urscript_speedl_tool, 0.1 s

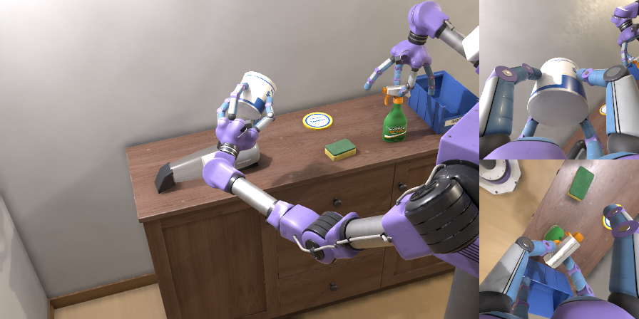R 481 1016 1677, -21 98 -1, -8 0 100, 27, tips 0 -23 178, 116 0 176, -1 24 178, -117 0 177. L -31 891 1460, 38 -35 86, 88 -14 -45, 98, tips 0 59 178, 59 0 178, 0 -58 178, -57 0 178. Camera 2031, -5 61 79, 100 8 0

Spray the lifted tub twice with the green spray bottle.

speedl(in_tool([0.000, 0.000, 0.000, 0.00, 0.00, 0.00]), a=5) # right
rq_move(199) # right
set_thumb([0.000, 0.000, 0.000]) # right
set_index([0.053, 0.000, -0.034]) # right
set_middle([0.000, 0.000, 0.000]) # right
set_ring([-0.024, 0.000, -0.014]) # right
speedl(in_tool([0.000, 0.000, 0.000, 0.00, 0.00, 0.00]), a=5) # left
rq_move(147) # left
set_thumb([0.000, 0.000, 0.000]) # left
set_index([0.000, 0.000, 0.000]) # left
set_middle([0.000, 0.000, 0.000]) # left
set_ring([0.000, 0.000, 0.000]) # left
